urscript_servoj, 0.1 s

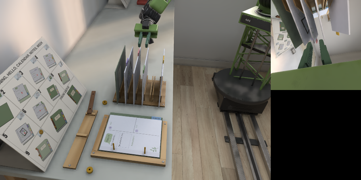R joints 16 56 85 -71 -59 39, 1129 -103 175, 75 63 -22, -64 77 3, 22. Torso joints 634. Base. Camera 1727 563 659, -49 -59 -64, -77 64 1
servoj([0.2779, 0.9823, 1.4823, -1.2313, -1.0270, 0.6843])
rq_move(201)
set_torso([0.634])
set_base([0.000, 0.000, 0.0000])

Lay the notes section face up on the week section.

servoj([0.2826, 1.0029, 1.4319, -1.3127, -1.0127, 0.7077])
